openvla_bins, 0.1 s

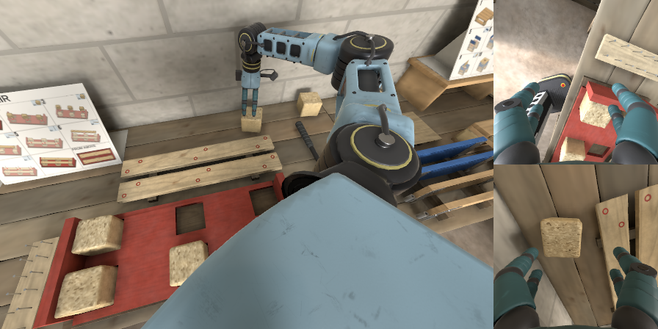R 11 -245 703, -3 55 83, -4 83 -55, 106, tips 19 -61 131, 19 61 131, -19 61 131, -19 -61 131. L -460 352 281, 0 54 84, -54 -71 45, 103, tips 19 59 131, 19 -59 131, -19 -59 131, -19 59 131. Base. Head -48 57. Camera 585, 0 -54 -84

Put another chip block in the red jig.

129 132 140 128 128 128 241 128 128 128 128 128 128 128 128 128 128 128 128 128 128 128 128 128 128 234 128 128 128 128 128 128 128 128 128 128 128 128 128 128 128 128 128
